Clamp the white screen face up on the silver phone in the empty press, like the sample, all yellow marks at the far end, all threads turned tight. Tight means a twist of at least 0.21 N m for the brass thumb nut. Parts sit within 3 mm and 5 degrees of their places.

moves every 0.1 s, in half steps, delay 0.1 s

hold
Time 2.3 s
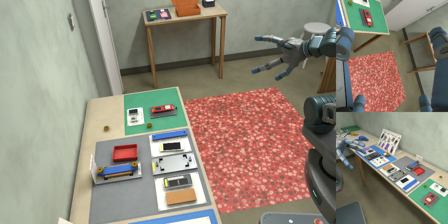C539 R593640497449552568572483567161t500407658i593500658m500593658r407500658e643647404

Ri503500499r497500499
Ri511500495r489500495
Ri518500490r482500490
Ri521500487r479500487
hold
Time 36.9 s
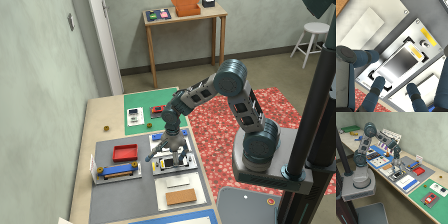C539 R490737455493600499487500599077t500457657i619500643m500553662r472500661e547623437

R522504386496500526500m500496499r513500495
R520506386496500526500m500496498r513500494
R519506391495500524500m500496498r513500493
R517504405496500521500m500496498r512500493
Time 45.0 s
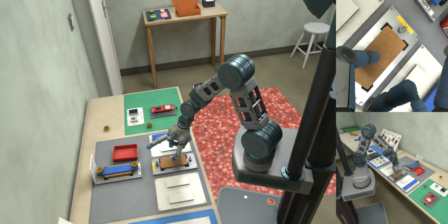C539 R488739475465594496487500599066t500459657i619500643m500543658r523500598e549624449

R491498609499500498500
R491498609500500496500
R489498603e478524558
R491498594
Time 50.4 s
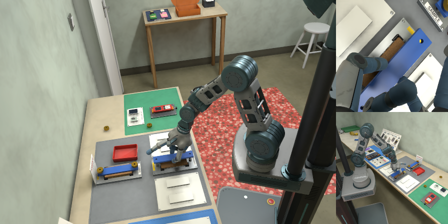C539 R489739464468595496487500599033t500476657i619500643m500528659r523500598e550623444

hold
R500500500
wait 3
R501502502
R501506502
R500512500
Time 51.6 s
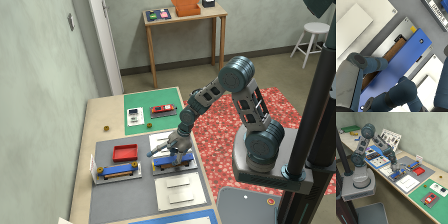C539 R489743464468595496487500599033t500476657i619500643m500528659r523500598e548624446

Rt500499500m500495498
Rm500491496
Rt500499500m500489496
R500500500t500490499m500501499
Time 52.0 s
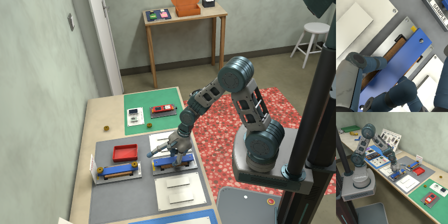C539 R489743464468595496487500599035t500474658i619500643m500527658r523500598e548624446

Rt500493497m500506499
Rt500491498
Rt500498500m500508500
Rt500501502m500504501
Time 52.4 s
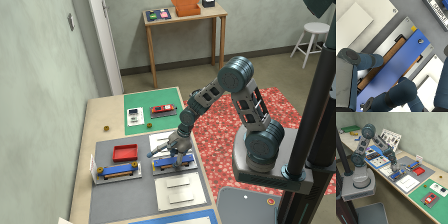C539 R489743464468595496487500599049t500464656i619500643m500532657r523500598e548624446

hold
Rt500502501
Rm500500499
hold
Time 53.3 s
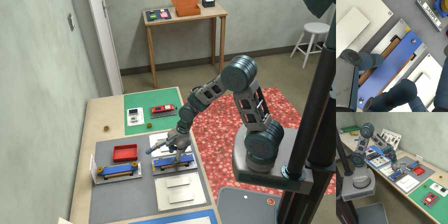C539 R488737465467594496488500599049t500467658i619500643m500535657r523500598e550623444

R417478565502510505500
R413486571501514506500
R410492573501516508500e443530540
R409498575502516510500e445532540
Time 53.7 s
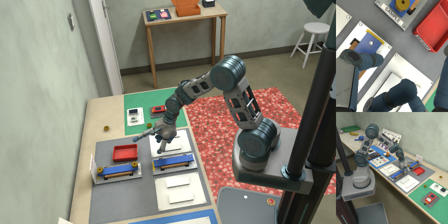C539 R468733481464593501498498600049t500467658i619500643m500535657r523500598e539626451

R408500574503516512500e441534544
R405500577503516512500e441534544
R405500577503516512500e439538545
R407500576501518513500
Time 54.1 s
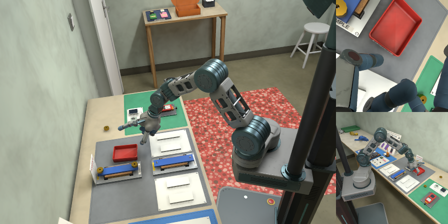C539 R448733497458590507510497599049t500467658i619500643m500535657r523500598e526634461

R407500576501518513500
R407500576501518513500
R406502574501516513500
R408504574501514513500
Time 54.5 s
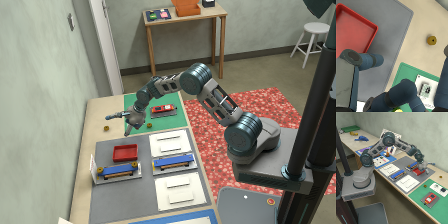C539 R429733513452587513523498597049t500467658i619500643m500535657r523500598e513642471

R416508568502512510500
R425514562502512510500
R432520554502510510500e457558536
R440524548501508508500
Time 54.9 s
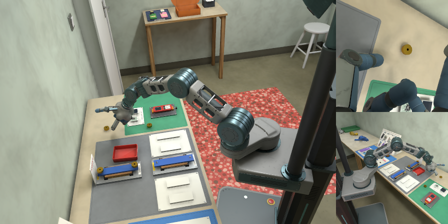C539 R414735525449584517530499595049t500467658i619500643m500535657r523500598e505650478

R450524540501506506500
R461520530
R479512516
hold
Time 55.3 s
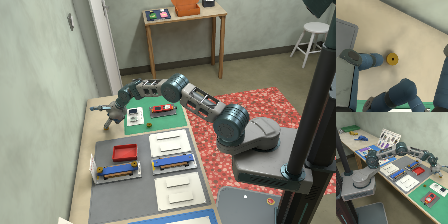C539 R404739533447583519534500594049t500467658i619500643m500535657r523500598e497660485

R500498500501500502500
hold
hold
R485514505
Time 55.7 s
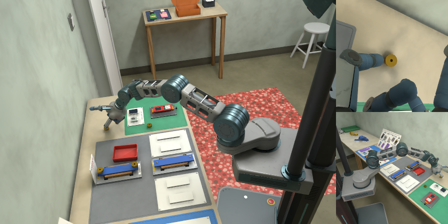C539 R404739533447582520534500594049t500467658i619500643m500535657r523500598e497661486

R469528509
R466538513
R475536509
R486530504
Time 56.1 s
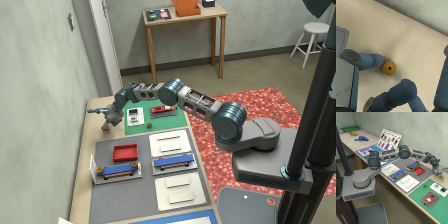C539 R398745535447583519534500594049t500467658i619500643m500535657r523500598e493667489

R495526502
R500516500
hold
hold
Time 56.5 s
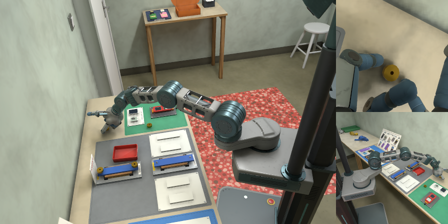C539 R397750535447582520534500594049t500467658i619500643m500535657r523500598e492671490

hold
Rt500511500m500495501
hold
Rt500511499m500495501
Rm500494501
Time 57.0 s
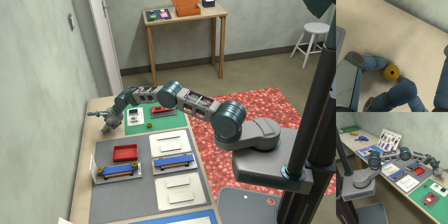C539 R397750535447582520534500594036t500476658i619500643m500531658r523500598e492671490

Rm500494500
Rt500501500m500492499
Rm500493499
Rm500492498
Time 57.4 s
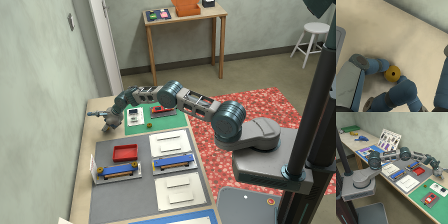C539 R397750535447582520534500594027t500479658i619500643m500525658r523500598e492671490

Rm500491498
Rt500502499m500491497
Rt500504499m500490497
Rt500506498m500489496
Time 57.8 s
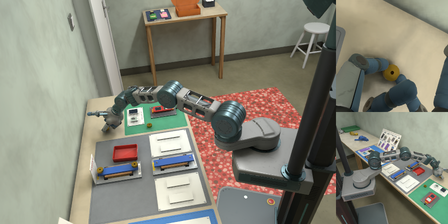C539 R397749535446582520534500594025t500478658i619500643m500521658r523500598e492671490

Rt500508497m500489495
R501488497
R506462493498498501500
R522442480498496501500
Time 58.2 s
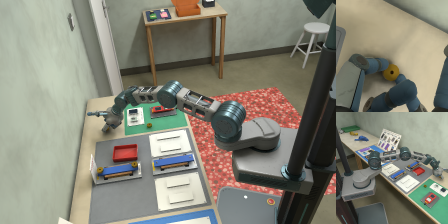C539 R397749535447582519534500594024t500478658i619500643m500521658r523500598e492670490

R547434457500494500500
R567442433501490497500e552424440
R578452419501488497500e560426434
R585470414499488498500e569434432
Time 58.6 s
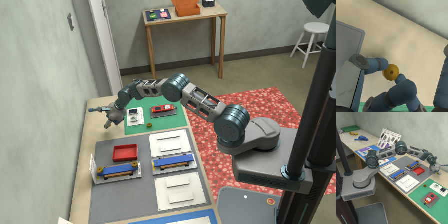C539 R408735525445582516528500596024t500478658i619500643m500521658r523500598e503653479

R590486412499488498500
R593496409499486498500
R593500409499484498500
R593500409499484498500
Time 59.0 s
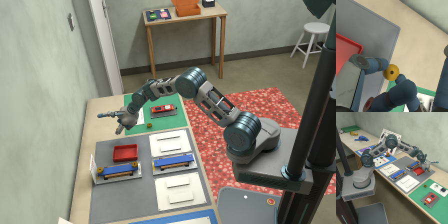C539 R424732508444582512521500598024t500478658i619500643m500521658r523500598e514643469

R592500407499484498500
R594500406499484498500
R593502409499486498500
R589500410499486498500
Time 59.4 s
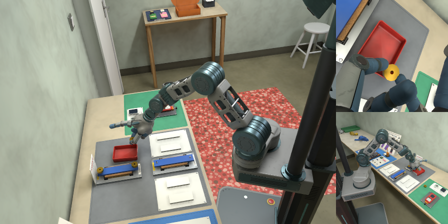C539 R446732486443582505508500600024t500478658i619500643m500521658r523500598e532631455

R585500414499488498500e567472453
R579502421500490500500e562476457
R571502429500490500500e556480464
R556510444500492500500
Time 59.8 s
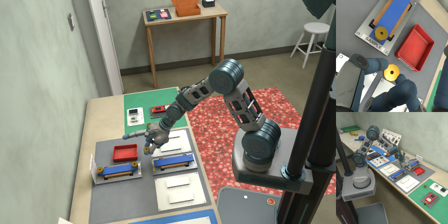C539 R463732469442582500500500600024t500478658i619500643m500521658r523500598e545626446

R538526463499494498500
R520530480
R508518492
hold
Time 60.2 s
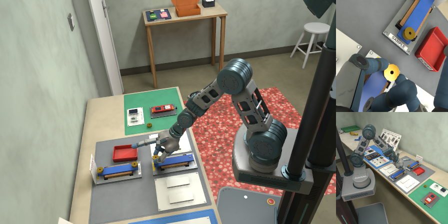C539 R470737462443582498496500600024t500478658i619500643m500521658r523500598e547626446

hold
hold
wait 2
R498504501
R498508501
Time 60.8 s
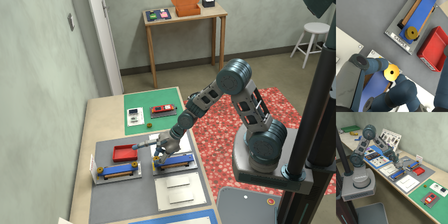C539 R470737462443582498496500600024t500478658i619500643m500521658r523500598e546626446

R499510503
R501512502
R500512500
R500510500
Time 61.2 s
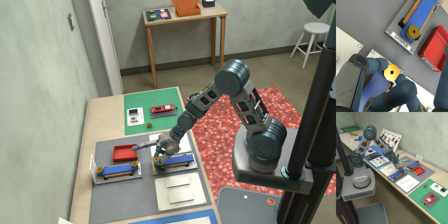C539 R470739462443582498496500600024t500478658i619500643m500521658r523500598e545628447

hold
Rt500502499m500499499
Rt500503498m500498498
Rt500505498
Rt500507497m500495497
Rt500492498i489500508m500506499
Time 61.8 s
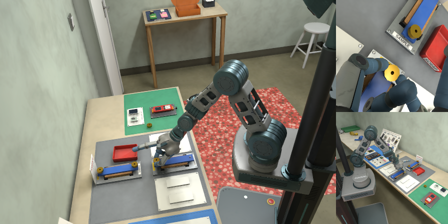C539 R470740462443582498496500600025t500479658i619500643m500522658r523500598e544628447

Rt500492497i488500508
Rt500492497i487500508m500506499
Rt500490501i487500508m500505501
Rt500495502i487500507
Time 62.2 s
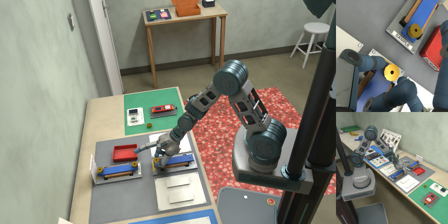C539 R470740462443582498496500600039t500470655i606500651m500528657r523500598e544628447

Rt500498502i486500506
Rt500501501i486500506
Rt500501501i486500505
Ri486500505
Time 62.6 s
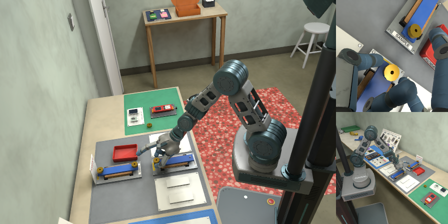C539 R470740462443582498496500600045t500467657i590500659m500530658r523500598e544628447

Ri486500504
Ri485500503
Ri485500503
Ri485500502
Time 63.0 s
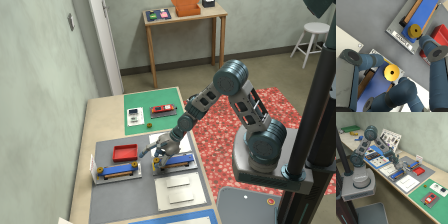C539 R470740462443582498496500600044t500467658i573500664m500530658r523500598e544628447

R500500500500498500500i487500501
R500492500507490497500i491500500
R500482500516476493500i493500500
R497476499530452484500i494500499
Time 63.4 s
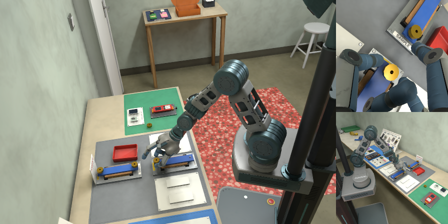C539 R470739462444583498491497600044t500467658i558500665m500530658r523500598e545628447

R496476500540432478500i494500499
R496476500543420474500i495500499
R496478500541416473500i495500499e494504485
R496484500534414474500i495500499e482506493
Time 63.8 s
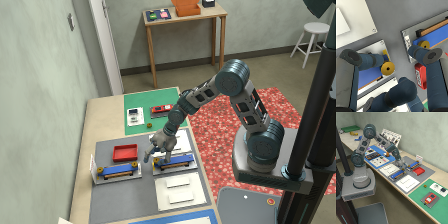C539 R470735462459591498443476579044t500467658i552500664m500530658r523500598e545626443

R497490499530414474500i495500499e472510497
R495494502527412473500i495500499
R496494500523410472500i496500498
R496496500516410473500i496500498
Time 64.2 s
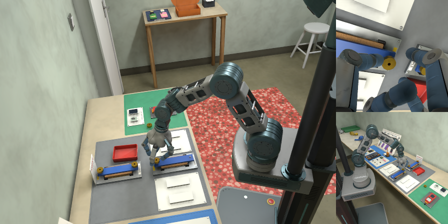C539 R470732462481598499403482514045t500467658i545500663m500530658r523500598e538628442

R496498500512412473500i496500498
R496498500507424477500i495500498
R497498499503444483500i495500498
R498498501502470490500i495500498
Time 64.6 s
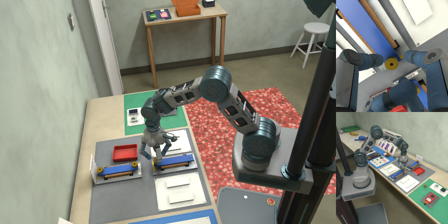C539 R469732462498600499408498461045t500467658i540500660m500530658r523500598e530630443

R500498500501488497500i496500498
Ri496500498
R500500500
Ri499500499
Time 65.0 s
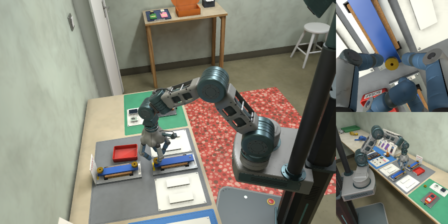C539 R469732462500600500410500456045t500467658i535500658m500530658r523500598e529631443

R500502500500494500500t500501500i496500500m500501500r462500552
R500502500500480500500i497500500r455500555
R500502500500456500500t500501500r457500543
R500502500500428500500r469500518e502504499
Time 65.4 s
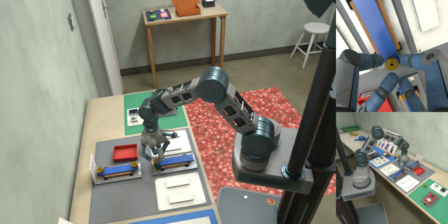C539 R469732462500600500418500442044t500468658i532500658m500531658r487500649e529631443

R500506500500410500500r482500509
R500510500500404500500r489500505
R500512500501402502500
R501516502501402502500
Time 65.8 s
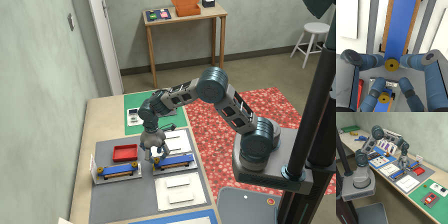C539 R469734462500600499473499404044t500468658i532500658m500531658r469500657e528631443

R500516500500402500500e494510501
R500518500502402499500
R502518499502402499500
R501518502500402500500
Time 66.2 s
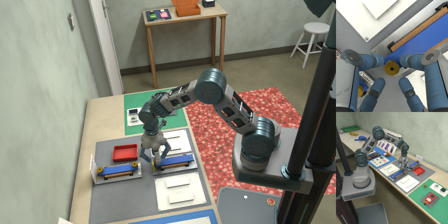C539 R470738462500600500542500409044t500468658i532500658m500531658r469500658e527633443

R499518503500412500500
R500514500501430502500
R501510497501454502500
R500504500500478500500
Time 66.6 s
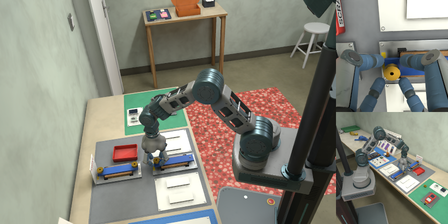C539 R469741462500600500582500442044t500468658i532500658m500531658r469500658e525633444

hold
hold
hold
R500500500500504500500t500512500i488500500m500488500r512500500
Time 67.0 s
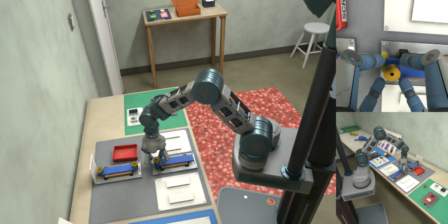C539 R469741462500600500583500445044t500468658i532500658m500531658r469500658e525633444

R500500500500506500500t500503499i496500499m500495499r504500499
R500500500500512500500t500507497i489500496m500489496r511500496
R500498500500524500500t500505500i495500500m500495500r506500500
R500500500500558500500t500502501i497500501m500497501r503500501e505504498
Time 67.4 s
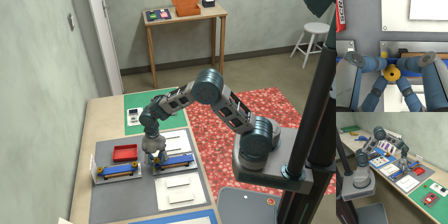C539 R469741462500600500579500439028t500476656i523500656m500522656r477500656e525633444

R500500500500592500500t500497501i502500501m500502501r498500501
R500500500500610500500t500501498i495500497m500494497r505500497
R501500502500612500500t500507496i488500493m500487493r512500493
R501500502500612500500t500511495i483500491m500483491r517500491
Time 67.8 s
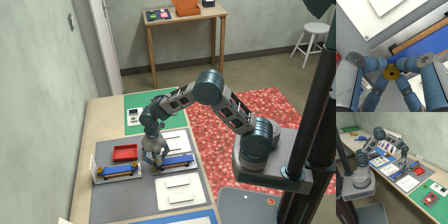C539 R469741462500600500516500401026t500476656i522500656m500521657r478500657e525634444

R501500502500614500500i484500493r516500492e504504498
R501498502500614500500i485500493
R501498502500614500500t500509496
R501498502500612500500
